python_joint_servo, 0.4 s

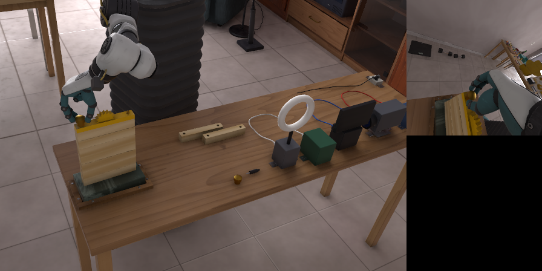R joints 53 28 41 -19 -112 109, 452 -586 272, 0 0 -100, -76 -65 0, 22, tips 16 29 125, 25 66 126, 6 66 125, -10 43 55, -22 42 51. Torso joints 445. Base. Camera 1296 -976 968, -55 54 -63, 65 75 8
arm.servo_j([0.929, 0.493, 0.711, -0.325, -1.962, 1.905])
arm.gripper.move(0.022)
arm.move_thumb(0.016, 0.029, 0.125)
arm.move_index(0.025, 0.066, 0.126)
arm.move_middle(0.006, 0.066, 0.125)
arm.move_ring(-0.010, 0.043, 0.055)
arm.move_little(-0.022, 0.042, 0.051)
torso.move(0.445)
base.move(0.000, 0.000, 0.000)

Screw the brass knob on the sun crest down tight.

arm.servo_j([0.614, 0.574, 1.212, -0.196, -1.857, 1.456])
arm.gripper.move(0.029)
arm.move_thumb(0.015, 0.024, 0.125)
arm.move_index(0.024, 0.069, 0.126)
arm.move_middle(0.006, 0.068, 0.125)
arm.move_ring(-0.010, 0.042, 0.057)
arm.move_little(-0.022, 0.041, 0.052)
